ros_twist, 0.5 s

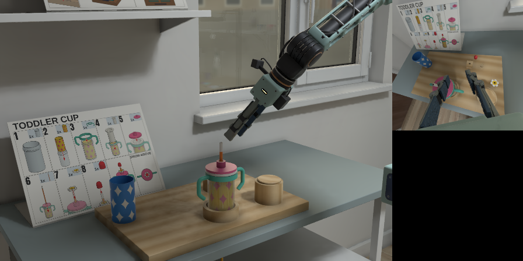R 507 209 1046, 57 27 -78, 39 -92 -3, 48. Camera -408 983 1362, 79 -55 -25, -58 -82 -2

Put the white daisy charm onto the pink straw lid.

twist: {linear: {x: 0.055, y: -0.163, z: -0.159}, angular: {x: -0.16, y: 0.47, z: -0.29}}
gripper: {position: 0.058}
